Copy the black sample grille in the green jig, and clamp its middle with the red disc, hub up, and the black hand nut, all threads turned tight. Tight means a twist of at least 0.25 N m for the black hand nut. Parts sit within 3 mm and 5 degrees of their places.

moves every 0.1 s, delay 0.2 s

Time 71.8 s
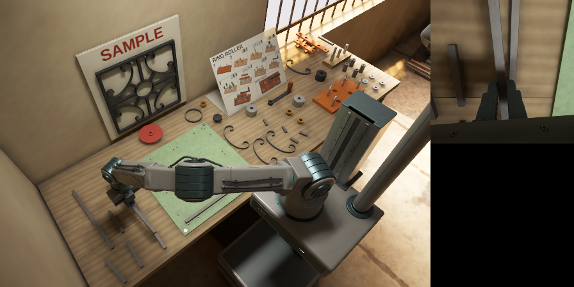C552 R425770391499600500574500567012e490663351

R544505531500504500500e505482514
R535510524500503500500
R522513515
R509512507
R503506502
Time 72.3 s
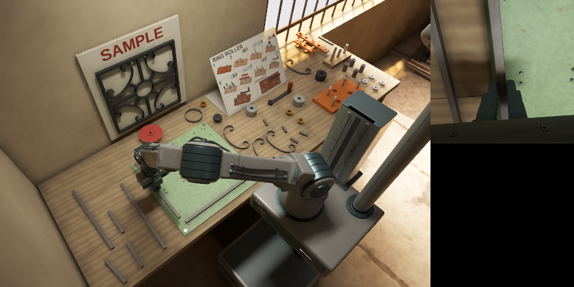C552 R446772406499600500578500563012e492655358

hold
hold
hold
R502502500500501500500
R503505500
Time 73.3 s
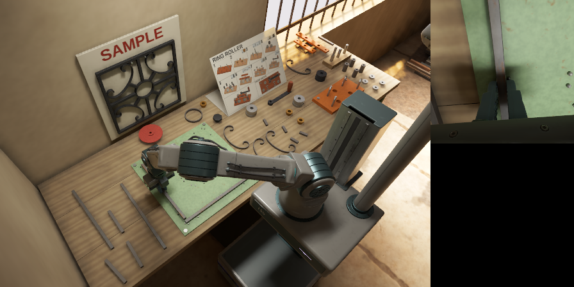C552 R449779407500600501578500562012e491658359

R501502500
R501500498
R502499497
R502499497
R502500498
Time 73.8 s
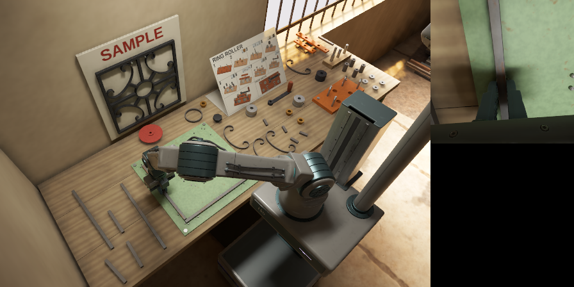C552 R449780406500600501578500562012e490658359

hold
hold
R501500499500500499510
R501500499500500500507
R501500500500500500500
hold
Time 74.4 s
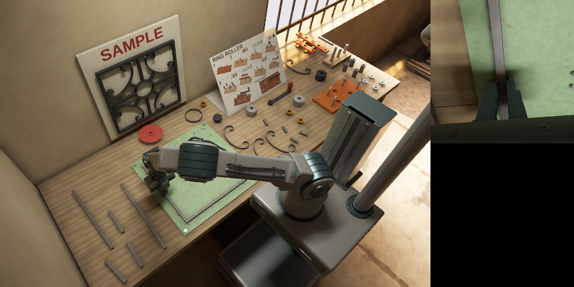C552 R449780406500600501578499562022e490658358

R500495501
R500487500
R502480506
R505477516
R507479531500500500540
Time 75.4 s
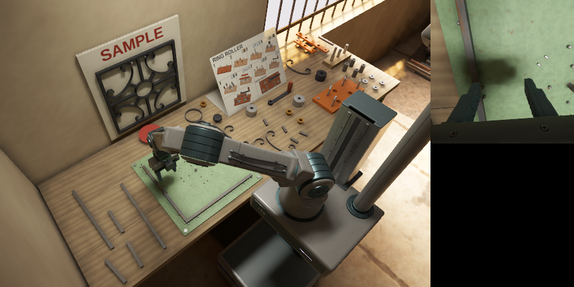C552 R455769426500600501578500562080e492653372

R515499560e498509542
R515500560e499511542
R516499561e501512543
R516499560e503514543
R515499560
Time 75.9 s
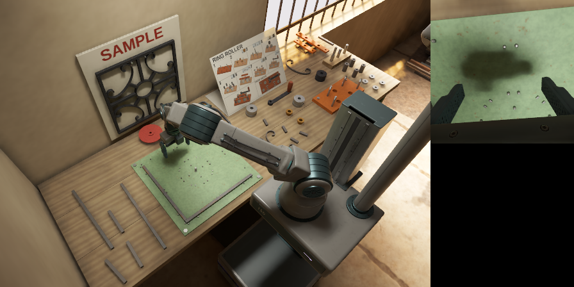C552 R463769457500600500578500562104e491657394

R515499560
R516499560
R516500560
R515499558
R514499556
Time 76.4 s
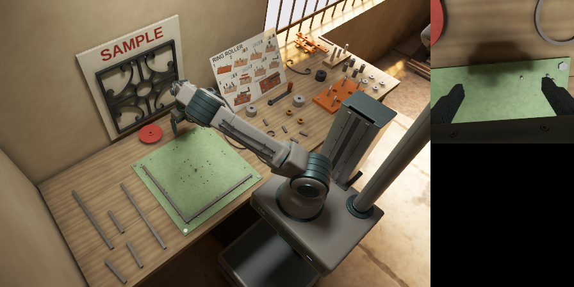C552 R472768488500600500578500562104e496667417

R512499547
R509500534
R505500519
hold
R500500501
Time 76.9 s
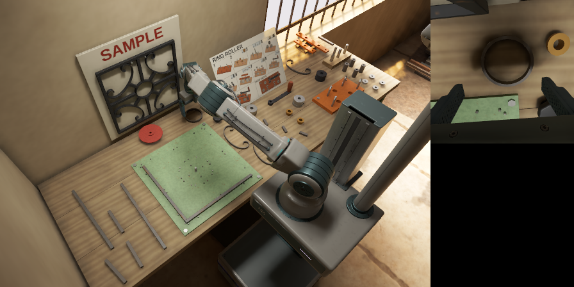C552 R478768511500600500578500562104e503677434

hold
hold
R498505502500500500497
R497511503
R496519504
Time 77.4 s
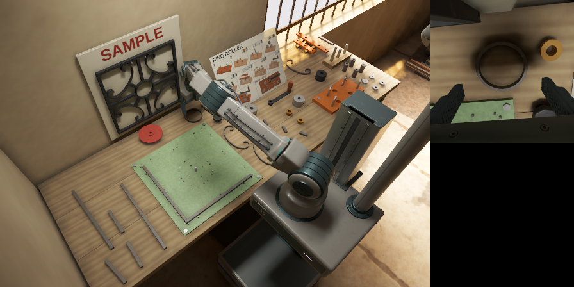C552 R478768512500600500578500562104e504678434

R496522504e499521505
R498522502
R499519501
R500515500
R500512500
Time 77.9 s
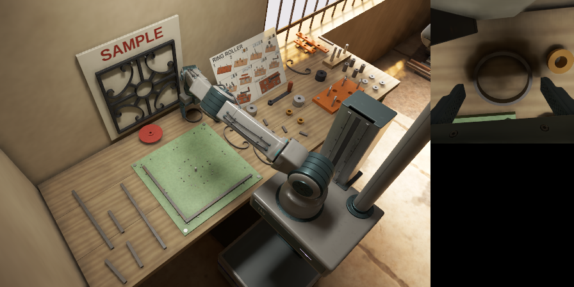C552 R476778514500600500578500562101e503687437

R500509500
R500505500
hold
hold
R500500500500500500460
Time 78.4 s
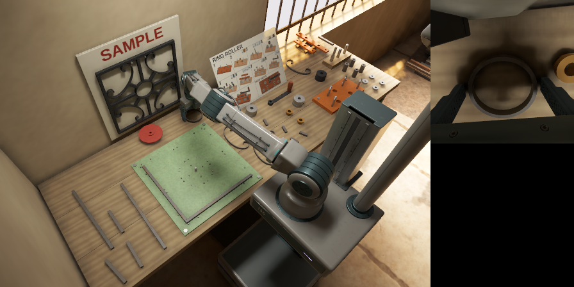C552 R477783514500600500578500562101e504689437

R500500500500500500460
R501500500500500500460
R500500499500500500490
R500498499500500500490
R500491500500500500490
R500481498
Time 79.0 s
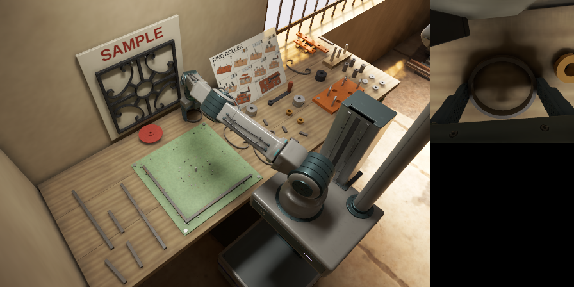C552 R477783514500600500578500562089e504689437

R501473489
R502470477
R503475462
R504484450e485460457
R504493441
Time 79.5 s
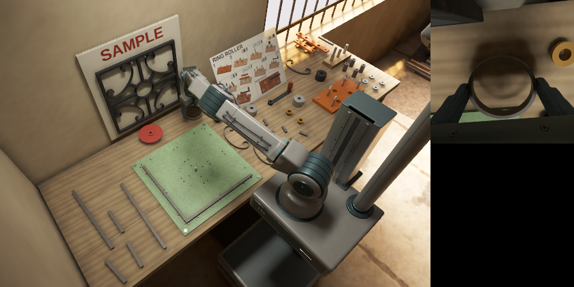C552 R477772508500600501578500562089e500674429

R505497438
R505499437
R505500436
R504500436
R505500437e501476458
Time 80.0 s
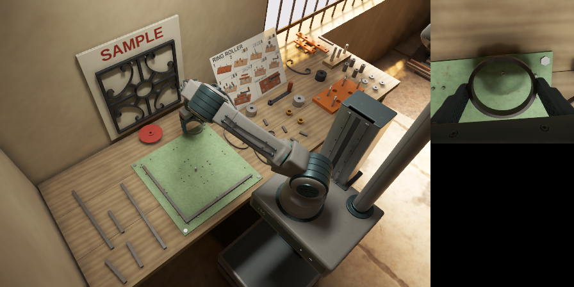C552 R479769477500600501578500562089e496656405

R505499438e502479459
R505500439e504481461
R504501443
R504503451
R503505465
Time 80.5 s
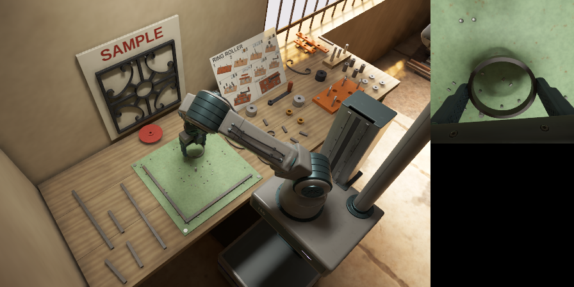C552 R481769445500600501578499562089e498645385

R502507479
R501505491
hold
hold
hold
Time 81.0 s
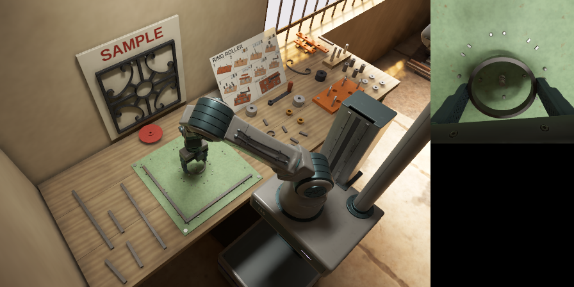C552 R482772432500600501578499562089e498643380

R500503500
R500508500
R500512500
R500513500
R501511500
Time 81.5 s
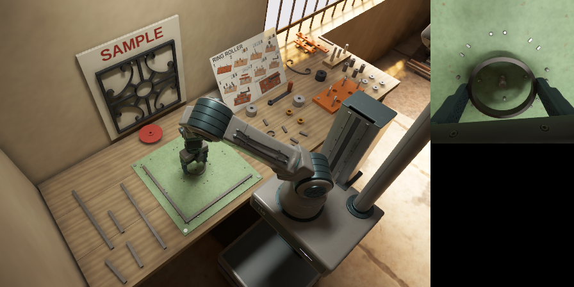C552 R482775432500600501578499562089e497645381

R500509500
R500506500
R500505500
R501504500
R501503500
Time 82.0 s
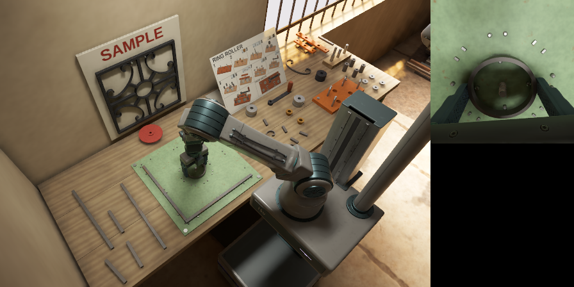C552 R482779432500600501578499562089e495648383

R500502500
hold
R500501500
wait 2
R500500500500500500510
R500500500500500500508
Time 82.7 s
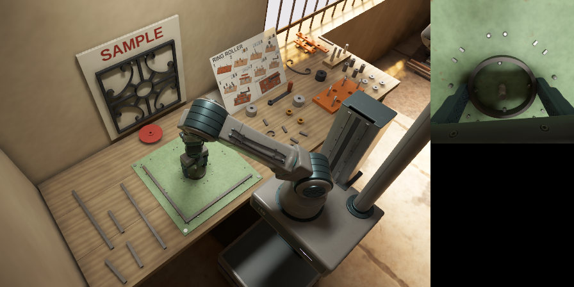C552 R482781432500600501578499562089e495648384

hold
hold
R500496500
R500487499
R496479496
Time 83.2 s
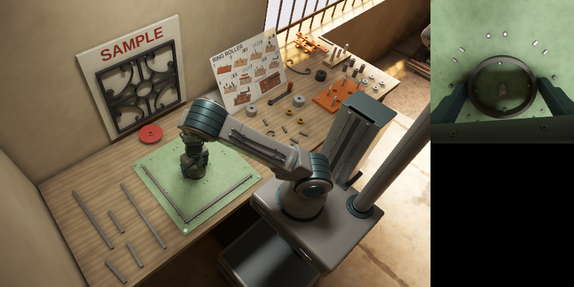C552 R482780432500600501578499562097e495648384

R489475490
R478478480500500500460
R468484471500500500460e500500465
R460491465500500499465
R456496462
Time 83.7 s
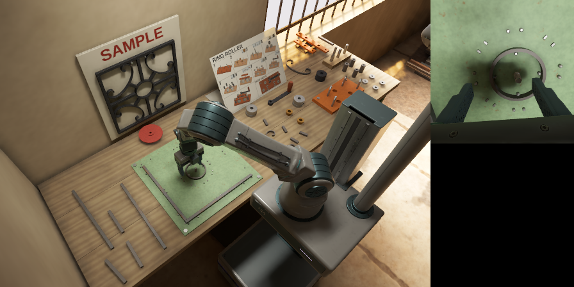C552 R474770425500600501578500562057e498644372

R455499461
R455499460
R454499460e495518472
R454500460e494521474
R454500460e494522478
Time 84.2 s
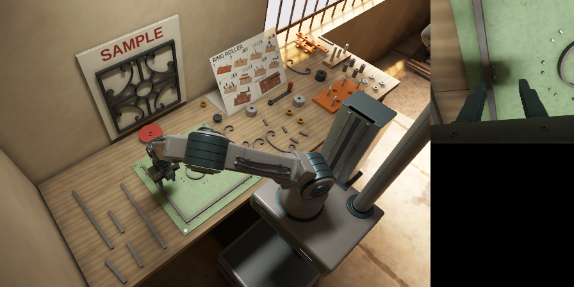C552 R450768405501600501578499562044e495651356

R454499460e494521482
R455499461e493523485
R455499461e492526487
R456500462
R458500463
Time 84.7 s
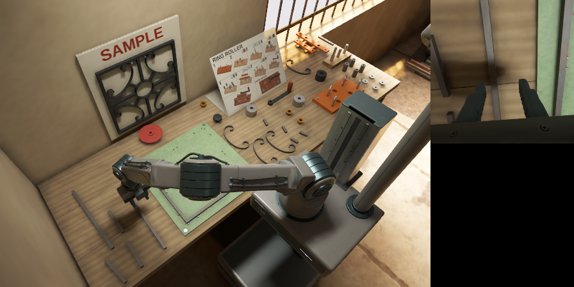C552 R426768385501600501578499562044e491664346

R465500469
R474500478
R485499488
R494500495
hold
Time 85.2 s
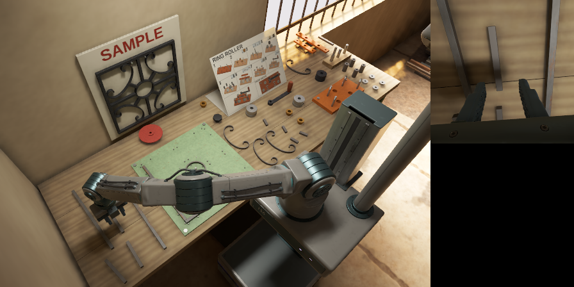C552 R410768371501600501578499562044e487675346

R500500500
hold
hold
R497505504500500500480
R494510507
R492518510
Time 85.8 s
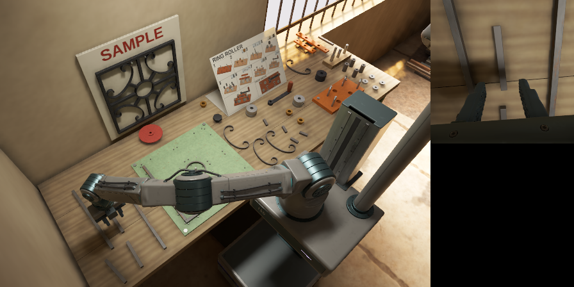C552 R409769371500600500578500562041e487676347

R492522510
R495523507500499500500
R497520503
R500516500
R500513500
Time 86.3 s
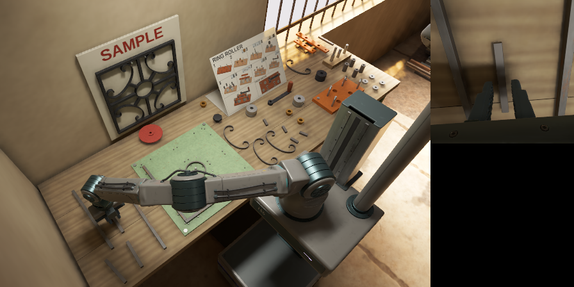C552 R406779375501600500578499563024e483685352

R500508500
R500505500
hold
hold
hold
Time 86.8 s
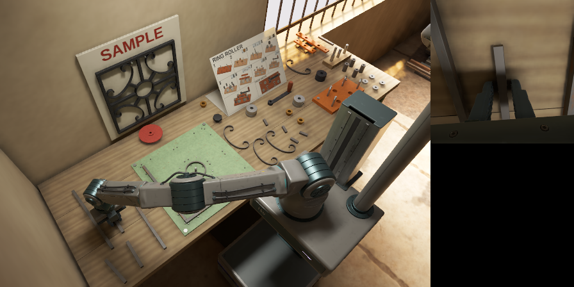C552 R406783375500600500578499563024e483688352

R500500500500500500476
hold
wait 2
R500498500
R500491500
R501482501500501500500
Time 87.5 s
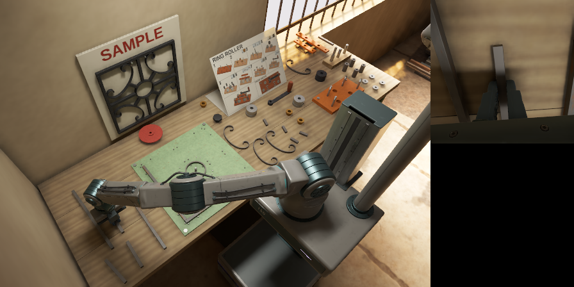C552 R406783375500600500578499563011e483688352

R507473506500506501500e506478491
R515469511501512501500
R525475518501520501500
R534484525502527500500
R539493531502532500500
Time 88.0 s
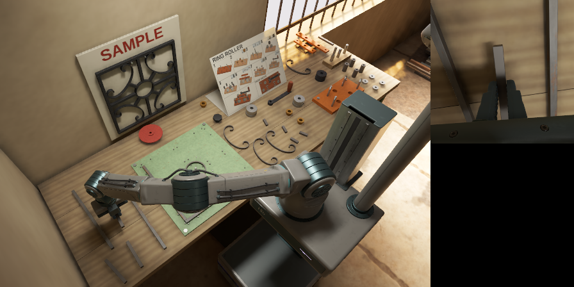C552 R411771379499600501587500549011e486676348

R541497531502534500500
R543499533503535500500e509486491
R543500532503535500500e508490491
R543500532503535499500e505493495
R543500532502534499500e503494498
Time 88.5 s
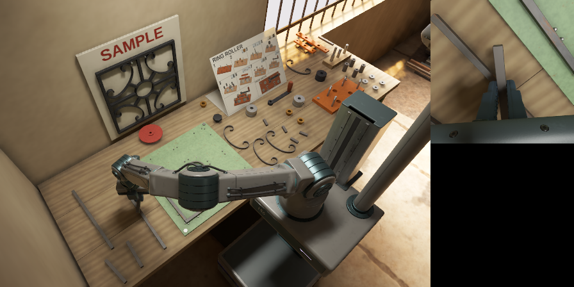C552 R433770395500600505600500491011e492666343

R543500532502534499500
R542501531502533498500
R539503529502531498500
R534506526502528498500
R525510518502520499500
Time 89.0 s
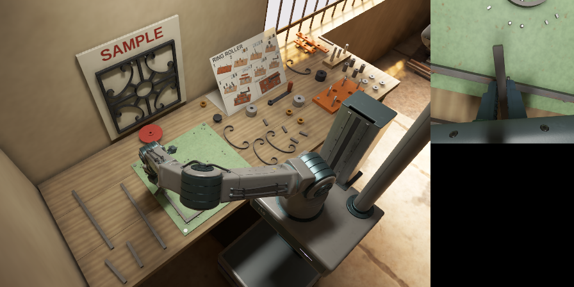C552 R455770411506600507577500436011e492664344

R515511511501511499500
R506508505500505500500
hold
R500500499500500500500
hold
